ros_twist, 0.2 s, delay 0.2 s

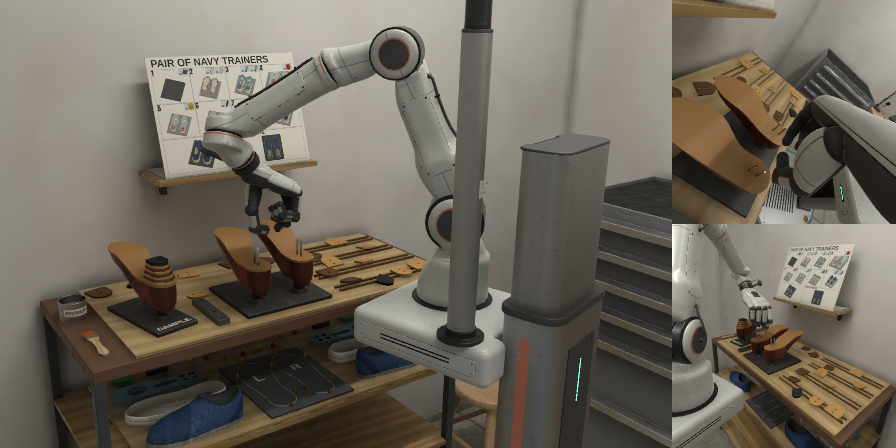R 500 110 191, 0 -1 -100, -16 -99 1, 4, tips 24 48 154, 25 85 157, 9 62 102, -14 57 92, -31 56 83. Base. Camera -719 1252 717, 64 -72 -29, -75 -67 0

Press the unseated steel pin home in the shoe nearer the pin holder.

twist: {linear: {x: 0.006, y: 0.019, z: -0.040}, angular: {x: 0.04, y: 0.00, z: 0.12}}
gripper: {position: 0.004}
thumb: {thumb_x: 0.000, thumb_y: 0.000, thumb_z: 0.000}
index: {index_x: 0.000, index_y: 0.000, index_z: 0.000}
middle: {middle_x: 0.000, middle_y: 0.000, middle_z: 0.005}
ring: {ring_x: 0.000, ring_y: 0.000, ring_z: 0.000}
little: {little_x: 0.000, little_y: 0.000, little_z: 0.000}
cmd_vel: {linear: {x: 0.000, y: 0.000}, angular: {z: 0.00}}
